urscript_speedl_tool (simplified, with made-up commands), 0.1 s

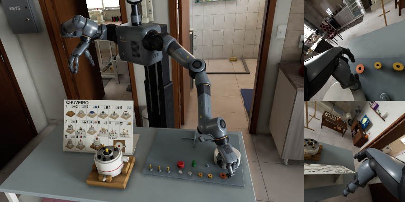R -410 426 1218, 0 100 0, -67 0 -74, 96, tips 17 -13 122, 29 106 123, 6 107 125, -18 107 121. L 274 846 803, 0 100 1, -41 -1 91, 24, tips 17 -19 107, 26 -74 109, 6 -44 74, -13 -41 67. Camera 1717, -4 48 88, 100 8 0

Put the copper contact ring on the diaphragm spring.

right: speedl(in_tool([0.000, 0.000, 0.000, 0.00, 0.00, 0.00]), a=5)
right: rq_move(0)
right: set_thumb([0.000, 0.000, 0.000])
right: set_index([0.000, 0.000, 0.000])
right: set_middle([0.000, 0.000, 0.000])
right: set_ring([0.000, 0.000, 0.000])
left: speedl(in_tool([0.000, 0.000, 0.000, 0.00, 0.00, 0.00]), a=5)
left: rq_move(192)
left: set_thumb([0.000, 0.000, 0.000])
left: set_index([0.000, 0.000, 0.000])
left: set_middle([0.000, 0.000, 0.000])
left: set_ring([0.000, 0.000, 0.000])
